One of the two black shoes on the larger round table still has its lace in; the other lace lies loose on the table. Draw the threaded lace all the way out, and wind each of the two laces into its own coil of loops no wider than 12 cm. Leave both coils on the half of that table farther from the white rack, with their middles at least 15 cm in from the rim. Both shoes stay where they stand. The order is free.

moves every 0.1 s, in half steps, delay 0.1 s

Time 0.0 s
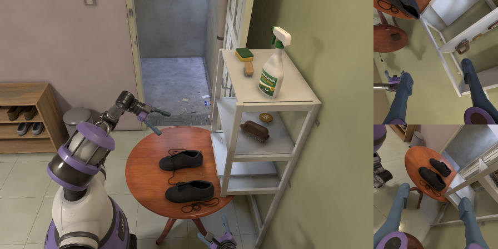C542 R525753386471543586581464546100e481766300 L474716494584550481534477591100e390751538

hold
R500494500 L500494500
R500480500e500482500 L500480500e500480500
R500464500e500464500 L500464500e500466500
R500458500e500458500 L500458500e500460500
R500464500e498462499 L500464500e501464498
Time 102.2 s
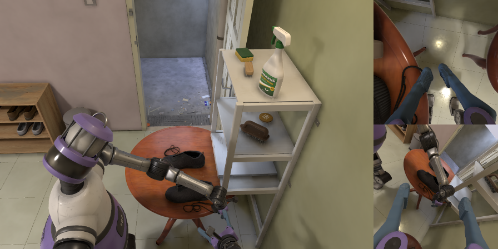C542 R525743386471543585581464546100e482756300 L549832444518598510548500412014e465763465

hold
hold
L500500500
hold
hold
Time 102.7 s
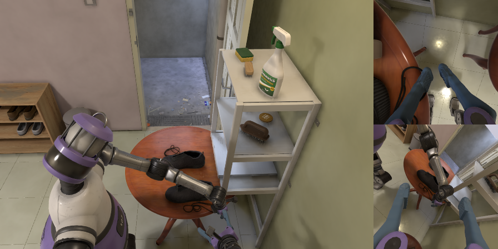C542 R525743386471543586581464546100e481756300 L549834445518598510548500412014e464764465

hold
hold
hold
hold
L500486500
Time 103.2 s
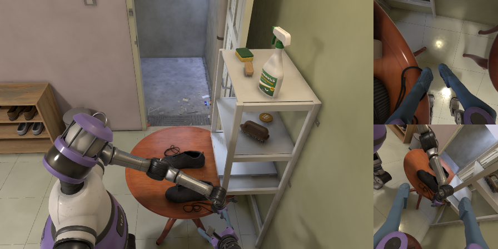C542 R525743386471543585581464546100e481756300 L549834445518598510548500412014e464764465

L499470497500502500510
L494458499499504502500
L487456502498512503500
L479470508499532509500e491504532
L473486510499552513500
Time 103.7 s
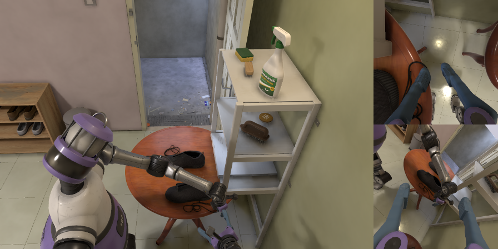C542 R525743386471543586581464546100e481756300 L547824445517598508540500409024e463764472

L467496513500562516500
L460500516499566518500
L460500516499564518500
L466500515498556515500
L476500509498540511500
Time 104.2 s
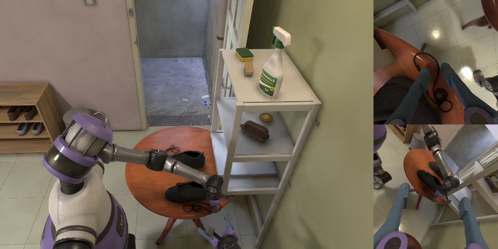C542 R525743386471543586581464546100e481756300 L538823449506600501488502401024e461763480

L484500507500526507500
L492500502500514504500
hold
hold
hold
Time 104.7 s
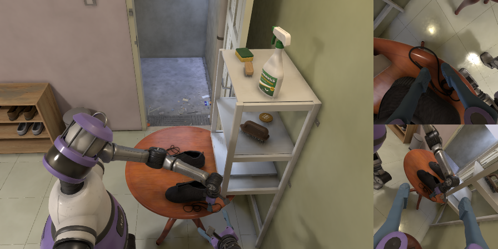C542 R525743386471543585581464546100e481756300 L534823450500600500466500406024e461763482

L492506502500498500492
L482514503500496500500
L476522505500496500500
L476524505500496500500
L485522503500496500500
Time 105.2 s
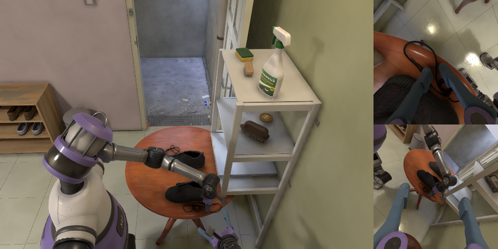C542 R525743386471543586581464546100e481756300 L530827451500600500468500405016e458765485

L490520501
L496518500
L500514500
L500508500
L500506500
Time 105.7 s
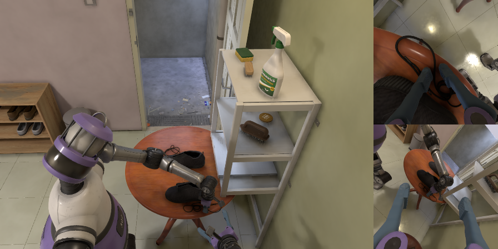C542 R525743386471543586581464546100e481756300 L528831451500600500470500405016e456767486

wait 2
L500508500500500500492
L500510500500500500492
L500510500500500500492
hold
L500508500500500500495
hold
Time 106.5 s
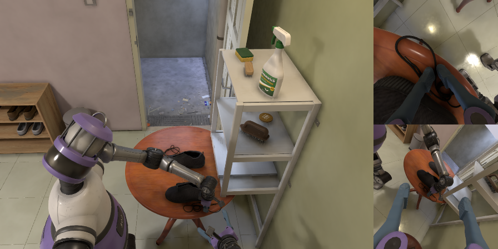C542 R525743386471543586581464546100e481756300 L528831451500600500470500405002e456768486

hold
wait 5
L500504500
L500492500
L499476502
L498458503
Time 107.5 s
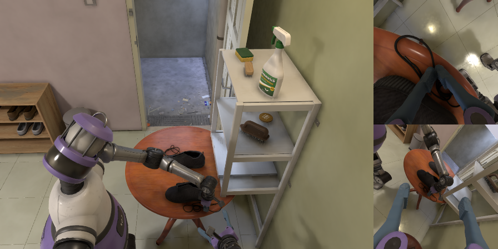C542 R525743386471543585581464546100e481756300 L528830451500600500470500405000e456768486

L495448504
L491450504498490492500
L489454503496482486500
L483454506496478484500
L483450506497478482500
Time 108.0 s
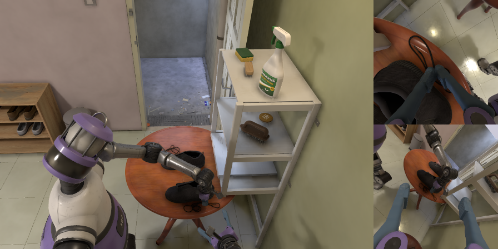C542 R525743386471543586581464546100e481756300 L526817452508600499479500402000e454765494

L486460504496484486500
L490476501498490492500
L496490502499494497500
hold
hold
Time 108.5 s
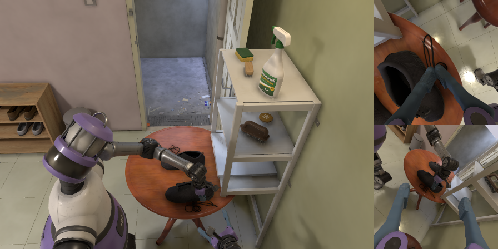C542 R525743386471543585581464546100e481756300 L523809453517598498490500400000e449765501

hold
hold
hold
hold
hold
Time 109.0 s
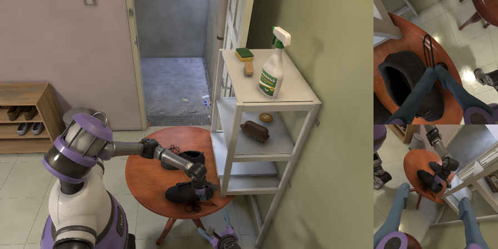C542 R525743386471543585581464546100e481756300 L523809453517599498490500400000e449765501

hold
hold
hold
hold
hold
